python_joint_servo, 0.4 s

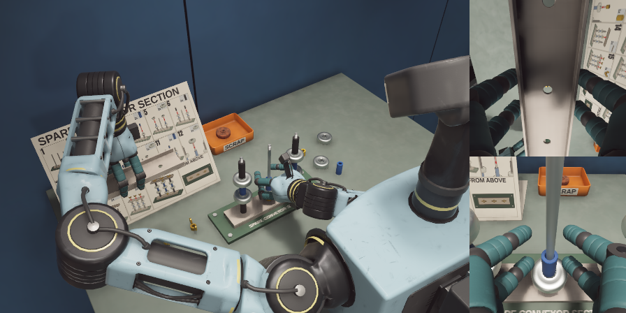R joints 25 13 -64 114 -29 -82 151, 494 20 110, 90 6 -44, 8 -100 2, 29, tips 19 -23 131, 19 23 131, -19 23 131, -19 -23 131. L joints 126 60 -114 86 -73 98 29, 495 364 276, 0 0 -100, 100 9 0, 50, tips 19 33 131, 19 -33 131, -19 -33 131, -19 33 130. Torso joints 725. Base. Camera -211 439 941, 67 -31 -68, -45 -89 -4
right.servo_j([0.432, 0.221, -1.123, 1.990, -0.498, -1.431, 2.631])
right.gripper.move(0.029)
right.move_thumb(0.019, -0.023, 0.131)
right.move_index(0.019, 0.023, 0.131)
right.move_middle(-0.019, 0.023, 0.131)
right.move_ring(-0.019, -0.023, 0.131)
left.servo_j([2.193, 1.044, -1.994, 1.509, -1.279, 1.714, 0.512])
left.gripper.move(0.050)
left.move_thumb(0.019, 0.033, 0.131)
left.move_index(0.019, -0.033, 0.131)
left.move_middle(-0.019, -0.033, 0.131)
left.move_ring(-0.019, 0.033, 0.130)
torso.move(0.725)
base.move(0.000, 0.000, 0.000)

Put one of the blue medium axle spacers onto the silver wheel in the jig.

right.servo_j([0.476, 0.185, -1.083, 2.055, -0.450, -1.519, 2.547])
right.gripper.move(0.057)
right.move_thumb(0.019, -0.037, 0.131)
right.move_index(0.019, 0.037, 0.131)
right.move_middle(-0.019, 0.037, 0.131)
right.move_ring(-0.019, -0.037, 0.131)
left.servo_j([2.195, 1.044, -1.993, 1.510, -1.279, 1.716, 0.513])
left.gripper.move(0.035)
left.move_thumb(0.019, 0.013, 0.126)
left.move_index(0.018, -0.003, 0.121)
left.move_middle(-0.020, -0.003, 0.122)
left.move_ring(-0.020, 0.003, 0.120)
